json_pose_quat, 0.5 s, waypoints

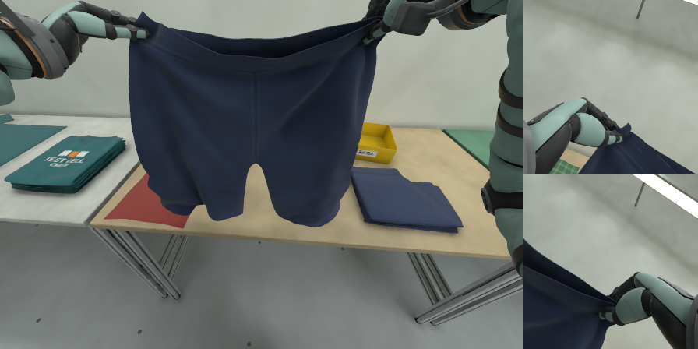R 496 -116 514, 68 19 -71, 70 10 70, 0, tips 13 32 105, 19 42 105, 3 40 105. L 493 225 513, 57 -80 -21, -81 -49 -33, 0, tips 14 -34 106, 18 -43 106, 3 -40 105. Base. Head 5 36. Camera 135 8 551, 75 7 -66, 8 -100 -1
{"right": {"position": [0.496, -0.116, 0.514], "rotation": [0.217, 0.592, 0.710, 0.314], "gripper": 0.000, "thumb": [0.013, 0.032, 0.105], "index": [0.019, 0.042, 0.105], "middle": [0.003, 0.040, 0.105]}, "left": {"position": [0.493, 0.225, 0.513], "rotation": [0.187, 0.620, -0.469, 0.601], "gripper": 0.000, "thumb": [0.014, -0.034, 0.106], "index": [0.018, -0.043, 0.106], "middle": [0.003, -0.040, 0.105]}, "base": [0.000, 0.000, 0.000], "head": [0.081, 0.621]}

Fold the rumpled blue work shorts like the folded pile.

{"right": {"position": [0.461, -0.142, 0.513], "rotation": [0.191, 0.578, 0.735, 0.298], "thumb": [0.018, 0.068, 0.086], "index": [0.014, 0.017, 0.092], "middle": [0.005, 0.030, 0.099]}, "left": {"position": [0.461, 0.205, 0.512], "rotation": [0.235, 0.610, -0.477, 0.587], "thumb": [0.018, -0.070, 0.085], "index": [0.015, -0.018, 0.092], "middle": [0.005, -0.029, 0.098]}, "base": [-0.001, 0.000, 0.000], "head": [0.072, 0.628]}
